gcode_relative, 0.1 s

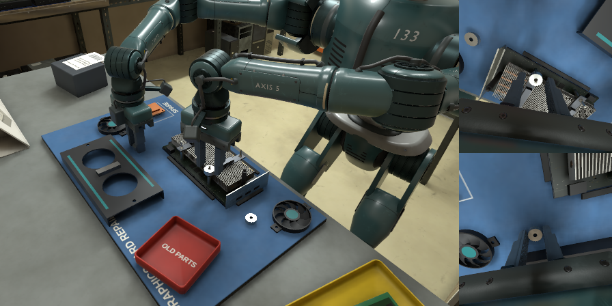R 510 -330 26, -1 0 -100, 8 100 0, 26. L 467 -114 76, 0 0 -100, 22 -98 0, 34. Base. Camera 833 283 544, -57 -53 -63, -71 70 5

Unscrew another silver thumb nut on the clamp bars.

T2 G91 G1 X0.2 Y0.1 Z-1.9 A0.0 B0.0 C-13.0 S34.1
